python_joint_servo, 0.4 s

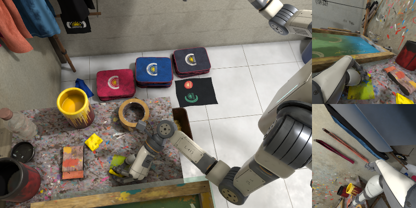R joints 34 29 -11 81 -83 57 -147, 555 -104 1048, -4 100 -9, 99 3 -12, 96, tips 15 -12 123, 21 106 124, 4 106 125, -13 107 122, -28 104 102. L joints -7 13 -4 95 -53 -88 151, 362 411 779, 58 53 -63, 59 -80 -12, 0, tips 11 -51 122, 21 -39 121, 7 -59 129, -10 -43 55, -22 -42 50. Torso joints 574. Camera 208 472 1658, 21 -35 -91, -79 -61 5
right.servo_j([0.587, 0.510, -0.187, 1.415, -1.443, 0.992, -2.559])
right.gripper.move(0.096)
right.move_thumb(0.015, -0.012, 0.123)
right.move_index(0.021, 0.106, 0.124)
right.move_middle(0.004, 0.106, 0.125)
right.move_ring(-0.013, 0.107, 0.122)
right.move_little(-0.028, 0.104, 0.102)
left.servo_j([-0.130, 0.218, -0.077, 1.666, -0.927, -1.531, 2.630])
left.gripper.move(0.000)
left.move_thumb(0.011, -0.051, 0.122)
left.move_index(0.021, -0.039, 0.121)
left.move_middle(0.007, -0.059, 0.129)
left.move_ring(-0.010, -0.043, 0.055)
left.move_little(-0.022, -0.042, 0.050)
torso.move(0.574)

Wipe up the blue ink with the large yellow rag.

left.servo_j([-0.128, 0.246, -0.077, 1.656, -0.898, -1.525, 2.640])
left.move_thumb(0.019, -0.080, 0.104)
left.move_index(0.018, -0.030, 0.116)
left.move_middle(0.004, -0.030, 0.112)
left.move_little(-0.022, -0.043, 0.050)
